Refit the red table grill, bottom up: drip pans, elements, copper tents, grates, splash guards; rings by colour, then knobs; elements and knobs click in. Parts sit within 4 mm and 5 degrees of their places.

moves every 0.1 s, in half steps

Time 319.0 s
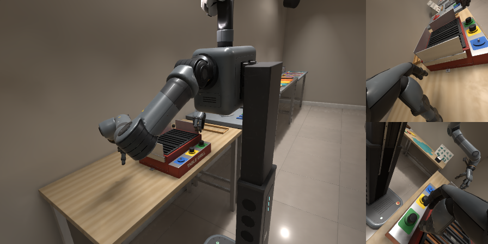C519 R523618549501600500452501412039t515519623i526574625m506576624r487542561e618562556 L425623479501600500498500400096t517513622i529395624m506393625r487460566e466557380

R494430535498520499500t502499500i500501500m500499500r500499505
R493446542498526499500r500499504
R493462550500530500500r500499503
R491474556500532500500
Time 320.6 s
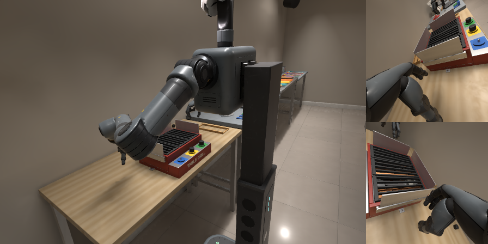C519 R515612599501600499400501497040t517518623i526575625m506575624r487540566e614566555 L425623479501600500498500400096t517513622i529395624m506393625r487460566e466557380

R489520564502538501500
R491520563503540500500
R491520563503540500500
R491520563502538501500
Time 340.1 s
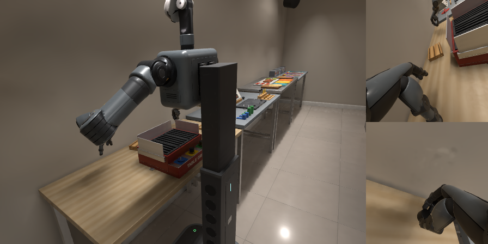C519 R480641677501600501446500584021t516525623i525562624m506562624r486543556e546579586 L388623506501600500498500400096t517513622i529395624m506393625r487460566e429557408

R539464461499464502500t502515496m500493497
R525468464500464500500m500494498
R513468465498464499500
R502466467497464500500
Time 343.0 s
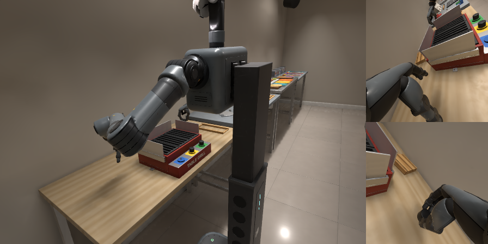C519 R499630635500600500402500520021t517525623i525563625m506562624r486543556e584569573 L419623483501600500498500400096t517513622i529395624m506393625r487460566e458557386

B452500500
B462500500
B476500500
B490500500
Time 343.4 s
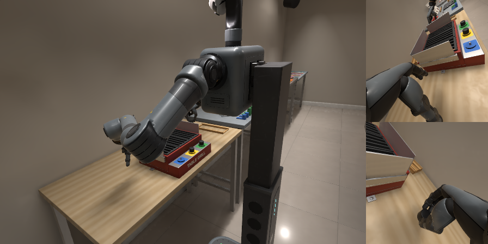C519 R511630626500600501402500520021t517525623i525563625m506562624r486543556e597569564 L432622474501600501498501400096t517513622i529395624m506393625r487460566e472557376

hold
hold
hold
Rt500510498i500494498
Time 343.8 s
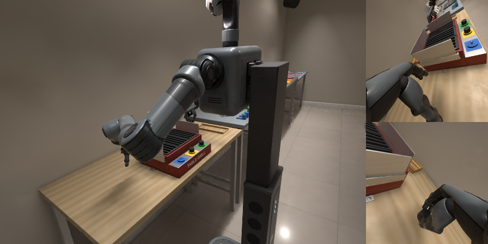C519 R509631628501600500402501520021t517525623i525563625m506562624r486543556e597569564 L430623475502600500498500400096t517513622i529395624m506393625r487460566e472557376

hold
hold
hold
hold
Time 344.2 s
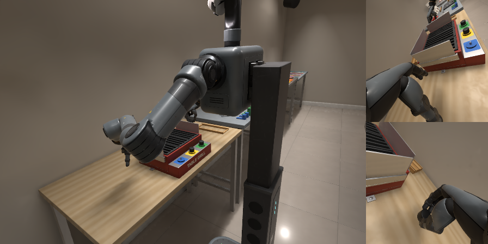C519 R510630627500600500402500520021t516525623i525562624m506562624r486543556e597569563 L431623474501600500498500400096t517513622i529395624m506393625r487460566e472557376

hold
hold
hold
hold
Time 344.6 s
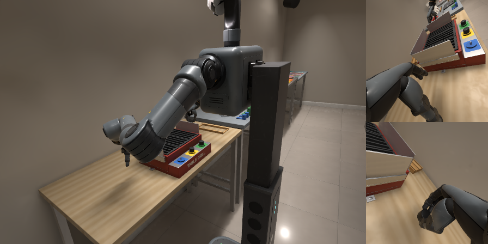C519 R510630627500600500402500520021t516525623i525562624m506562624r486543556e597569563 L431623474501600500498500400096t517513622i529395624m506393625r487460566e472557376

hold
hold
hold
hold
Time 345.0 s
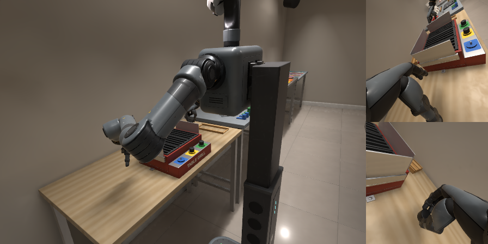C519 R510630627500600500402500520021t516525623i525562624m506562624r486543556e597569563 L430623475501600500498500400096t517513622i529395624m506393625r487460566e472557376

hold
hold
hold
hold
hold
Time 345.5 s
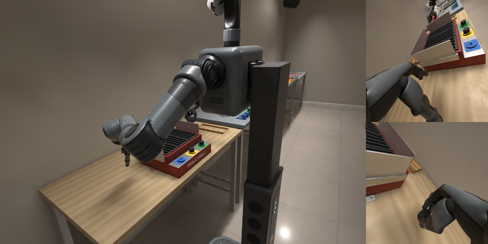C519 R510630627500600500402500520021t516525623i525562624m506562624r486543556e597569563 L430623475501600500498500400096t517513622i529395624m506393625r487460566e472557376

hold
hold
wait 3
R510498487500492500500
R522496474500482500500
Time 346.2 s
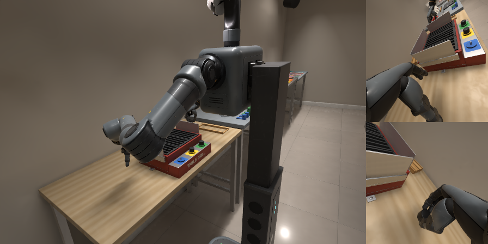C519 R510630626500600500402500518021t516525623i525562624m506563624r486543556e598569563 L430623475501600500498500400096t517513622i529395624m506393625r487460566e472557376

R534494461500472500500
R542494454500466500500t502511498
R547494447500462500500
R545494446500462500500t502513497i500494498m500495498
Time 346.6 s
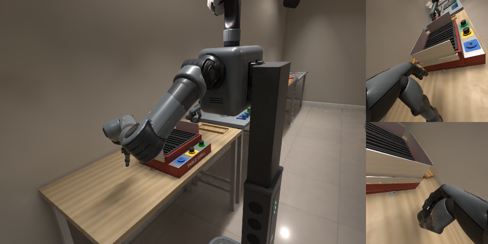C519 R519629617500600501400500494021t516525623i525562624m506563624r486543556e607566561 L431623475501600500498500400096t517513622i529395624m506393625r487460566e472557376

R545492446497462500500t502515496i499493498
R545492446497462500500m500494498
R545494446498462499500i499492498
R547494447498462499500
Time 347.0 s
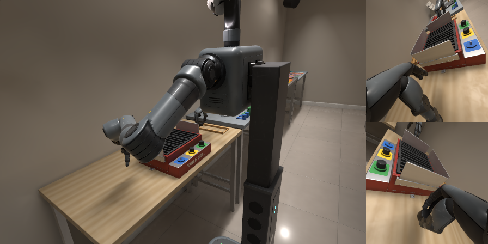C519 R528628605500600501406500467021t517526623i525563625m506563624r486543556e616563559 L430623475501600500498500400096t517513622i529395624m506393625r487460566e472557376

R547494447498460499500
R545494446500460500500
R545494446500462500500
R546494445498462499500
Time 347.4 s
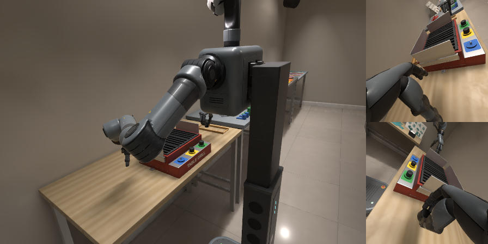C519 R537627595500600501417500444021t517526623i525563625m506563624r486543556e623559556 L430623475501600500498500400096t517513622i529395624m506393625r487460566e472557376

R543494442498462499500
R533494435498462499500
R513494422498466499500t501512498i499493498m500494498
R493496412498470499500t501513497i499492498
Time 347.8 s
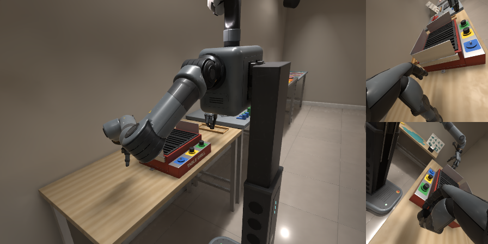C519 R545625579500600501438501421021t517526623i525563625m506563624r486543556e628555554 L431623475501600500498500400096t517513622i529395624m506393625r487460566e472557376

R471498409498476499500t501512497
R454498408500484500500t501510498i500494498m500496498
R444498411500488500500
R443500413499490502500
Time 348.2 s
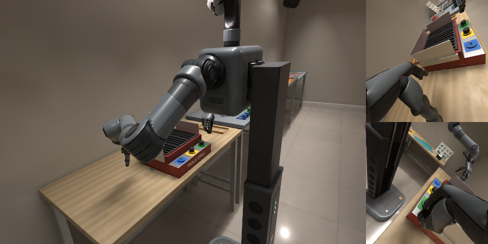C519 R537625560501600501450501413021t516525623i525562625m506563624r486543556e626557554 L430623475501600500498500400096t517513622i529395624m506393625r487460566e472557376

R441500416499492502500t502512497m500495498
R441500416499494502500t502511497
R439500417500494500500t502513497i500493498
R438500416t501514497i499492498m500494498
